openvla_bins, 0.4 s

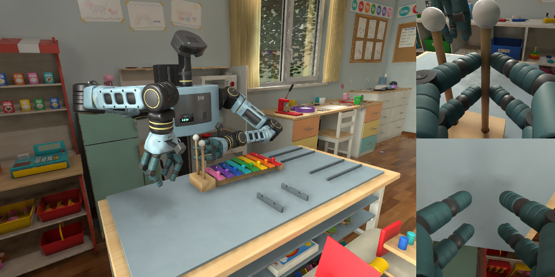R -126 104 620, -6 93 37, -71 22 -67, 25, tips 19 -20 131, 19 21 131, -19 21 131, -19 -20 131. L -35 51 796, -69 21 -69, -72 -15 68, 6, tips 19 11 131, 19 -11 131, -19 -11 131, -19 11 131. Base. Camera 390, -4 -96 -27

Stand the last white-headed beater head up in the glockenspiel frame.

128 128 128 128 128 128 56 128 128 128 128 128 128 128 128 128 128 128 128 128 130 128 128 128 128 0 128 128 128 128 127 128 128 128 129 128 129 128 128 128 128
